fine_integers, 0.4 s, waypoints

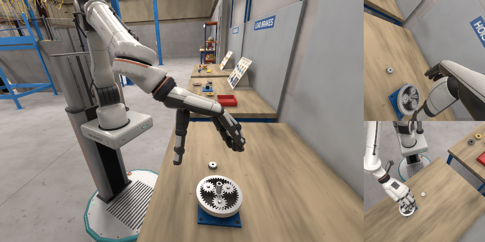R 685 -144 189, 27 -15 -95, 66 74 7, 136, tips 22 -16 175, 30 149 177, 6 149 178, -18 150 173, -39 143 148. Base. Camera 832 -486 470, -49 75 -45, 85 52 -5
68465,-14373,18863,10218,26351,-617,13630,2160,-1629,17499,2977,14886,17682,555,14920,17839,-1776,14986,17312,-3920,14275,14813,0,0,0

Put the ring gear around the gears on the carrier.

65365,-13705,20728,7348,25228,-1148,13630,2153,-1641,17528,2997,14947,17714,561,14886,17820,-1766,14921,17308,-4012,14684,14566,9,0,0
